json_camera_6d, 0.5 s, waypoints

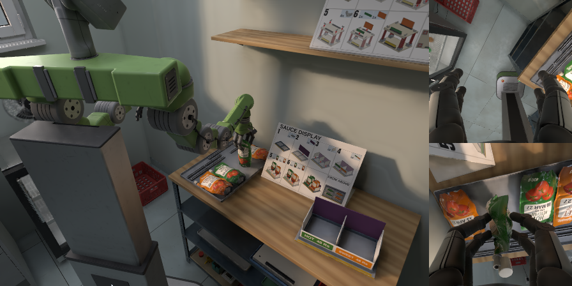R 158 15 1415, 5 84 54, -80 36 -48, 29, tips 18 -21 147, 18 24 147, -18 23 147, -18 -23 147. L -348 -136 1444, 5 84 54, 97 8 -21, 126, tips 18 74 147, 18 -74 147, -18 -74 147, -18 74 147. Base. Camera 931, -5 -84 -54
{"right": {"position": [0.158, 0.015, 1.415], "rotation": [0.598, 0.408, -0.690, -0.800, 0.360, -0.480], "gripper": 0.029, "thumb": [0.018, -0.021, 0.147], "index": [0.018, 0.024, 0.147], "middle": [-0.018, 0.023, 0.147], "ring": [-0.018, -0.023, 0.147]}, "left": {"position": [-0.348, -0.136, 1.444], "rotation": [0.224, -0.539, 0.812, 0.973, 0.080, -0.215], "gripper": 0.126, "thumb": [0.018, 0.074, 0.147], "index": [0.018, -0.074, 0.147], "middle": [-0.018, -0.074, 0.147], "ring": [-0.018, 0.074, 0.147]}, "base": [0.000, 0.000, 0.000]}

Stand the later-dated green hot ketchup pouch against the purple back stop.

{"right": {"position": [0.158, 0.020, 1.417], "rotation": [0.598, 0.409, -0.690, -0.800, 0.362, -0.479], "gripper": 0.007, "thumb": [0.018, -0.016, 0.147], "index": [0.018, 0.014, 0.147], "middle": [-0.018, 0.014, 0.146], "ring": [-0.018, -0.013, 0.146]}, "left": {"position": [-0.347, -0.136, 1.444], "rotation": [0.224, -0.538, 0.813, 0.973, 0.081, -0.214], "gripper": 0.126, "thumb": [0.018, 0.074, 0.147], "index": [0.018, -0.074, 0.147], "middle": [-0.018, -0.074, 0.147], "ring": [-0.018, 0.074, 0.147]}, "base": [0.000, 0.000, 0.000]}
